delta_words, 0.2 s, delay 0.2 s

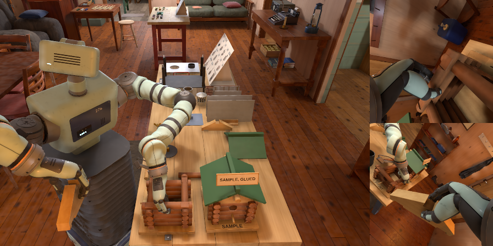R -253 456 375, 0 100 0, 99 0 11, 20, tips 12 22 104, 19 54 105, 3 54 106. L -64 717 531, 31 95 5, 1 -6 100, 21, tips 12 -22 104, 17 -55 105, 3 -56 105. Base. Camera 836, 0 58 82, 100 0 0

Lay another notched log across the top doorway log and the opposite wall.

R right 0 tipaway 0 close 15t501508498i499495498m500496498 L right 1 up 6 away 1 tipaway 0 open 7t500505500i500495500m500495500 B500500500
